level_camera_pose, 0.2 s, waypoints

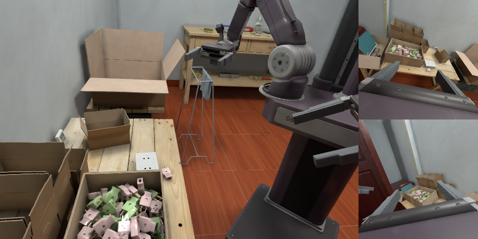R 97 190 763, -51 7 -86, -86 2 51, 110. L 278 227 372, -86 50 14, 6 -17 98, 110. Camera 552, 4 49 87, 100 -8 0
R524548441449507414414502551110 L569557343414550514506483598110

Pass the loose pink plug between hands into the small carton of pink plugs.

R524552441 L569562343414550514506483598110
